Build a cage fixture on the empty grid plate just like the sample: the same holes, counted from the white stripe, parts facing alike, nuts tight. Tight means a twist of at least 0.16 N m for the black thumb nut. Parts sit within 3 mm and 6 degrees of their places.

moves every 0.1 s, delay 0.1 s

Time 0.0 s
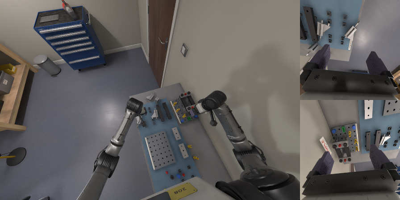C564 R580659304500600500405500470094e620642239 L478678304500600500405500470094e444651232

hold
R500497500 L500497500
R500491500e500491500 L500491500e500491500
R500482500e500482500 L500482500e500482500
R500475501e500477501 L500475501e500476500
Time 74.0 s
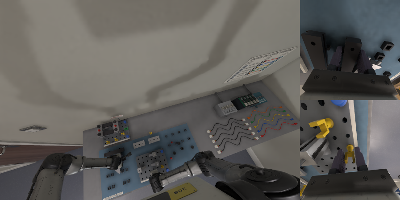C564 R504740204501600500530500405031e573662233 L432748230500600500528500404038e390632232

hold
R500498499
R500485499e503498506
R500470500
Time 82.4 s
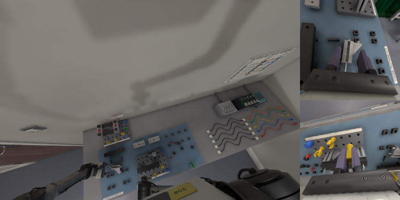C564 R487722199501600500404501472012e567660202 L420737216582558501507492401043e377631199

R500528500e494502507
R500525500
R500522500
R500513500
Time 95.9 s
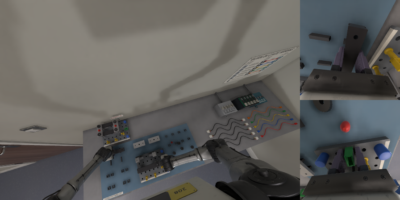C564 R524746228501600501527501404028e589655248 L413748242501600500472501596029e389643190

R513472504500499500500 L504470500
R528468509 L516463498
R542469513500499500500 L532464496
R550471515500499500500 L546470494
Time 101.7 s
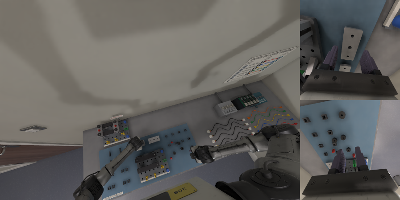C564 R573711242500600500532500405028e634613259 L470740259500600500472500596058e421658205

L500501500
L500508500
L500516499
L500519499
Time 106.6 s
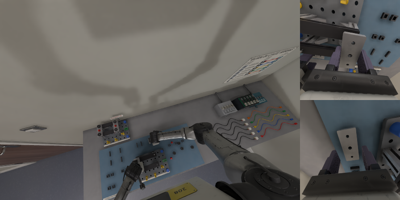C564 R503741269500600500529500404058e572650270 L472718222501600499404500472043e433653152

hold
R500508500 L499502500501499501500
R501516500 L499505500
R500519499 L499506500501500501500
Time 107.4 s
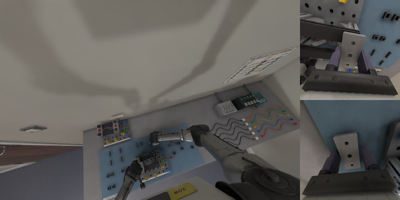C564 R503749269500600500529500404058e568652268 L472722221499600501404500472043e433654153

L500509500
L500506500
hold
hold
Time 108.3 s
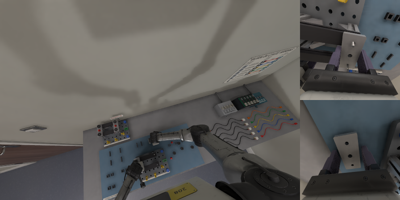C564 R503749269500600500528500404052e568652268 L472725222500600500404500472045e434654153

R500500500500500500460
R500500500500500500490
R500491500500500500490 L497493500
R500475500500500500490 L493482498500501500500
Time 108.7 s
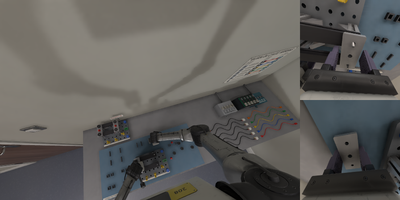C564 R503749269500600500528500404043e568652268 L471725222500600500404500472054e434654153

R500459499 L481478494500506500500
R500449496 L465483490500511500500
R499454492500495500500 L453488486500515500500e447482493
R499469490500487500500 L449491484500516500500
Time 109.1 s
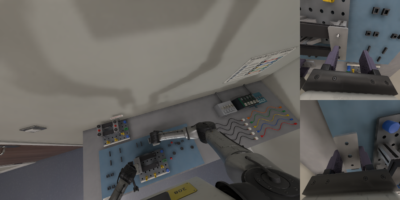C564 R504731268500600500528500404043e575649271 L461717219500600501402500482054e425651150

R500482488500481500500e502492512 L449492485499516500500
R501487486500480500500e499492511 L450492485499516500500
R501488485500480500500 L450492486500516500500
R501489483499479500500 L451493485500516500500
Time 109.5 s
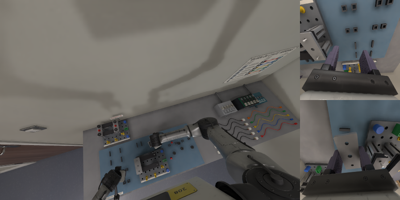C564 R504723263500600501552501415043e578646276 L440714213500600500400500506054e402640148

R501490483499479500500 L456493486499514500500
R501490484500480500500 L465494490499511500500
R501489483500480500500 L478496493500507500500
R501489482500480499500
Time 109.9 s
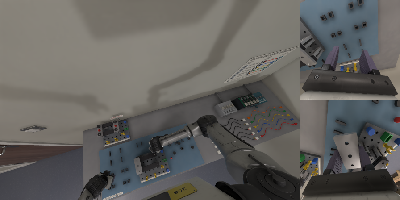C564 R504719256500600500575500434043e577644279 L424711208500600500403500524054e385626149

R500489483500480499500
R500489484500480500500
R501489484500480500500 L500500501500500500500
R501489483500479500500
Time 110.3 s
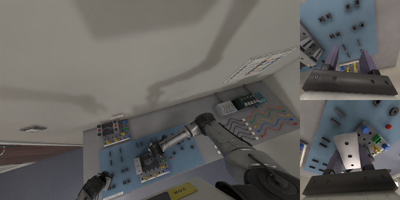C564 R504714248500600500591500458043e574643282 L422711207500600500403500525054e383624149

R500489483500479500500
R500489483499480500500
R501490483500480500500
R501490483500480500500
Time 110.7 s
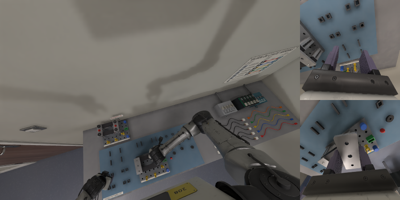C564 R504710241500600500599500487043e571641284 L422711207500600500403500525054e383624149

R501491484500480500500
R500492486500480499500
R501497487500481499500
R500502488499485500500e486498503
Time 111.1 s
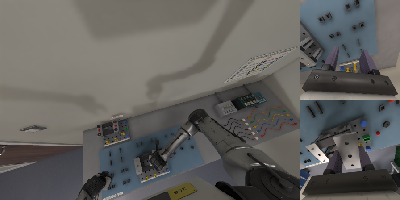C564 R505707235500600501599500516043e565640286 L423711207500600500403500525054e383624149

R501510491499490500500
R500519495500495500500
R500525496
R500525498
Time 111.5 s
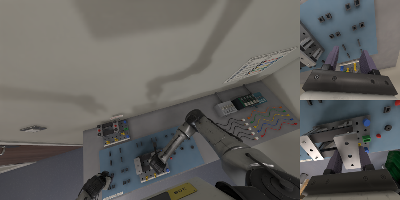C564 R505712232500600500596500528043e561641286 L422711207500600500403500525054e383624149

R500518500
R500509500
hold
R500500501
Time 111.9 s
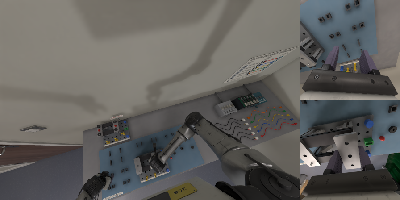C564 R505719231500600500596500528043e561643283 L422711207500600500403500525054e383624149

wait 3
R501501500
R502502500
R502503500500501500500
R501504500
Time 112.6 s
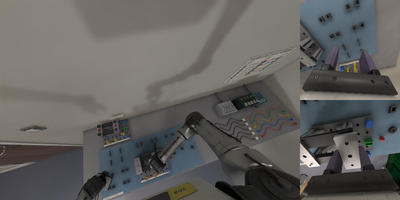C564 R505719232500600500596500528043e561643283 L422711207500600500403500525054e383624149

R500504500
R499505500
R500507500
R500509500
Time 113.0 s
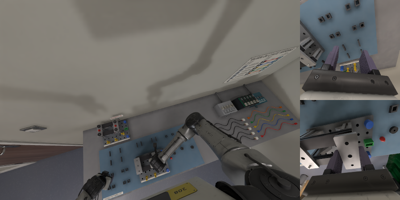C564 R505721232500600500596500527043e561644282 L422711207500600500403500525054e383624149

R500510500
R500509500
R500506500
hold
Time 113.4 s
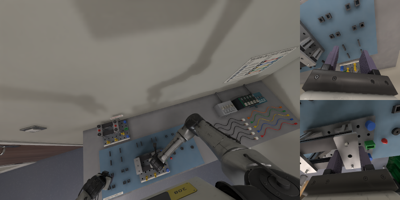C564 R505725232500600500596500527043e561645281 L422711207500600500403500525054e383624149

hold
R500501501500500500511
hold
hold
R500501500
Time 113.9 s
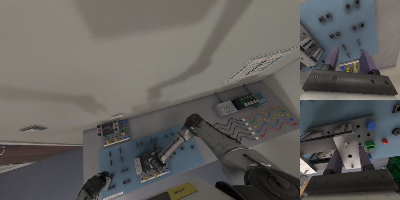C564 R505725232500600500596500527047e561645281 L422711207500600500403500525054e383624149

R500499500500500500486
R504487501
R511476503
R528484508
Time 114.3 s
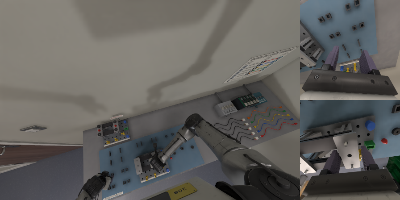C564 R506724232500600500596500527054e562644281 L422711207500600500403500525054e383624149

R544500511
R553511513e549490502
R554514514e554490495
R553515513
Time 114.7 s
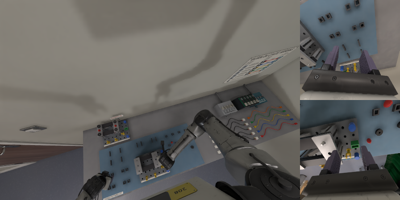C564 R519721235500600500596500527054e576640285 L422711207500600500403500525054e383624149

R553516514e549487491
R552516514e548487488
R553516513
R553515514
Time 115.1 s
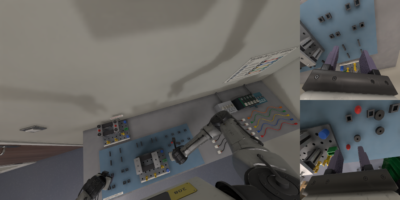C564 R543728241500600500596500527040e597635281 L422711207500600500403500525054e383624149

R552515514e535483489
R553516514e535484485
R553516513
R552515514500499500500
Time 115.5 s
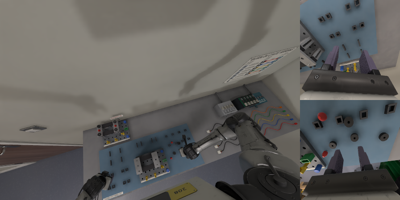C564 R565734247500600500596500527040e612628276 L422711207500600500403500525054e383624149

R550515513
R541515511
R528514507
R513510504 L499500500
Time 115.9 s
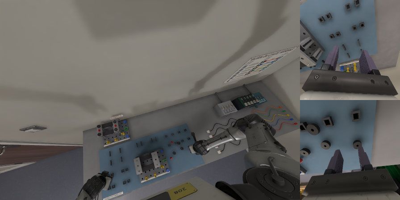C564 R585741252500600500596500528040e619623273 L423711207500600500403500525054e383624149

R504504501
R500501501
hold
R500500500
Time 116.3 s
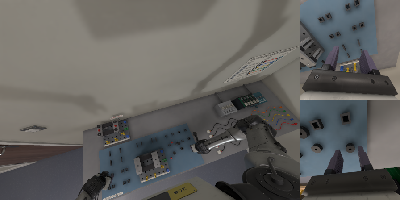C564 R589743253500600500596500528040e619624272 L422711207500600500403500525054e383624149

hold
R500501500
R500508500
R500515499
R500518499
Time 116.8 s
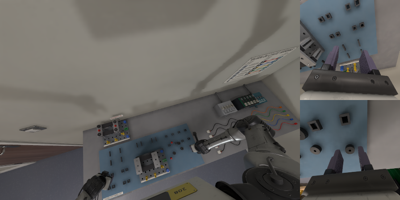C564 R589745253500600500596500528040e619624272 L422711207500600500403500525054e383624149

R501516499
R500510500
hold
R500500500
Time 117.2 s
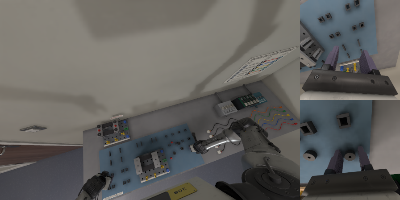C564 R589751253500600500596500528040e615629270 L422711207500600500403500525054e383624149

R501500500500500500460
hold
R500500500
hold
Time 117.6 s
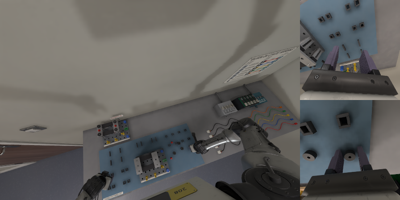C564 R589751252500600500596500528033e615629270 L422711207500600500403500525054e383624149

hold
hold
R500497500
R499484500
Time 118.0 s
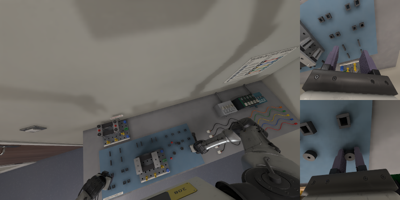C564 R589751253500600500596500528024e615629270 L422711207500600500403500525054e383624149

R496470498
R482464494
R466467488
R452475484
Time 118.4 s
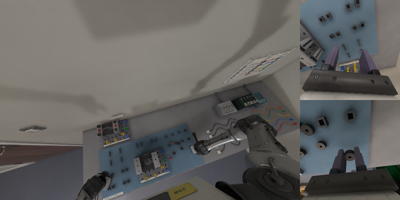C564 R586741252500600500596500528024e620623272 L423711207500600500403500525054e383624149

R447482482
R445485481
R446485481
R447485481e470521505
